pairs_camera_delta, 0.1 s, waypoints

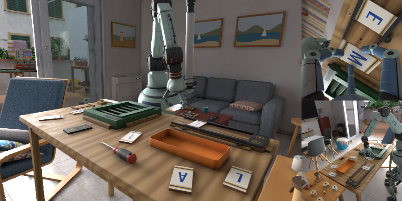R 139 26 972, 14 91 39, -66 38 -65, 50, tips 0 -29 134, 32 14 138, -32 15 138. Base. Camera 319, 3 -98 -21

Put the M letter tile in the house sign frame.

position x=+29 y=+32 z=-3 rotation rx=-0.3 ry=+0.2 rz=-0.2 grip=-15 thumb thumb_x=+0 thumb_y=-1 thumb_z=+0 index index_x=-10 index_y=-2 index_z=-3 middle middle_x=+10 middle_y=-2 middle_z=-3 | base forward=+0 left=+0 turn_left=+0.0
